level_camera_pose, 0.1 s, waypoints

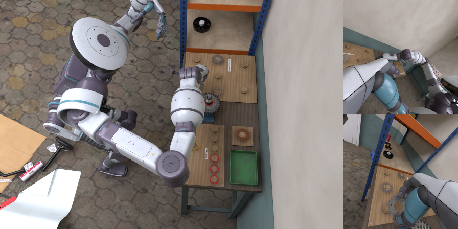R 104 1424 958, 0 100 1, 55 -1 83, 51, tips 21 22 153, 34 91 155, 9 96 155. L -149 1190 1128, -52 31 -80, -86 -20 48, 119, tips 21 14 152, 30 -130 154, 6 -130 154. Base. Camera 2341, -2 88 48, 100 2 0
R526856489500600501555499583051t500500500i500500500m500500500 L463798532448531420414480548119t500500500i500500500m500500500 B500500500

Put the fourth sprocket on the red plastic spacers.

R533832475500600500548500587037t501517497i499494499m500490498 L463797532
